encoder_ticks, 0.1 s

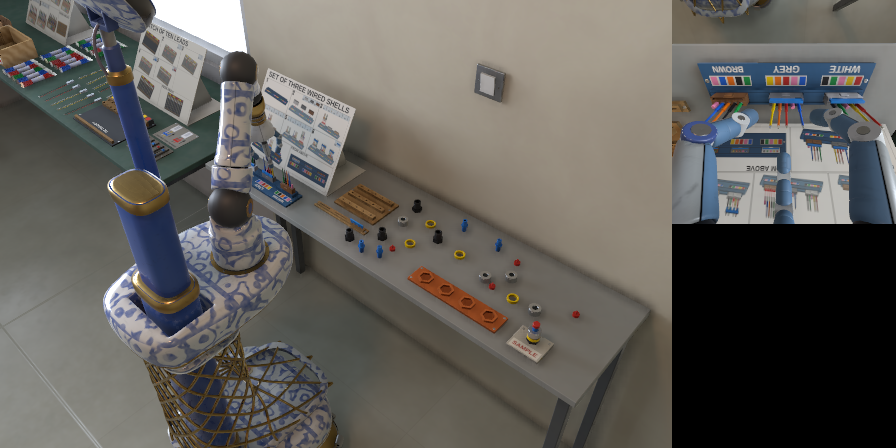R joints -32 32 14 105 -21 40 0, 430 311 888, 14 -1 -99, 50 86 7, 66, tips 0 -41 147, 36 21 147, -35 20 147. Torso joints 516. Base. Camera -624 -1099 2099, 52 55 -66, 70 -72 -4
1685,2414,2210,3239,1809,2505,2046,66,0,-41,147,36,21,147,-35,20,147,516,0,0,2048

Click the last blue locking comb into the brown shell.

1734,2364,2223,3270,1830,2520,1994,67,0,-41,147,36,21,147,-35,20,147,516,0,0,2048
